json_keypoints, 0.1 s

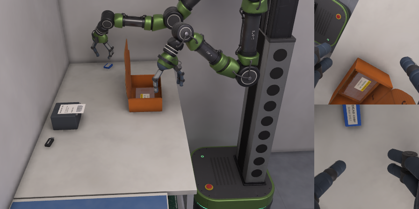R 741 -267 119, -7 -12 -99, -94 35 2, 60, tips 0 -39 145, 12 38 146, -12 38 146. L 401 270 206, -2 -1 -100, 89 46 -2, 99, tips 0 59 146, 12 -58 147, -12 -58 147. Base. Camera 475 1486 892, -2 -84 -54, -100 3 -2
{"right": {"points": [749.5, -252.0, 237.9, 778.2, -280.7, 118.2, 703.5, -252.5, 120.1], "thumb": [0.0, -39.0, 145.1], "index": [11.5, 38.0, 146.3], "middle": [-11.5, 37.8, 146.2]}, "left": {"points": [404.1, 270.8, 326.0, 454.4, 296.9, 204.6, 348.2, 242.4, 207.5], "thumb": [0.0, 58.6, 145.8], "index": [11.5, -58.0, 146.8], "middle": [-11.5, -57.8, 146.5]}, "base": [0.0, 0.0, 0.000]}

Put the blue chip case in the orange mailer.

{"right": {"points": [749.3, -251.9, 235.5, 778.3, -280.7, 115.7, 703.2, -252.4, 117.6], "thumb": [0.0, -39.3, 145.2], "index": [11.5, 38.6, 146.3], "middle": [-11.5, 38.2, 146.2]}, "left": {"points": [404.5, 271.5, 322.9, 454.9, 297.7, 201.4, 348.4, 243.0, 204.5], "thumb": [0.0, 59.3, 145.6], "index": [11.5, -58.1, 146.4], "middle": [-11.5, -57.7, 147.0]}, "base": [0.0, 0.1, 0.000]}
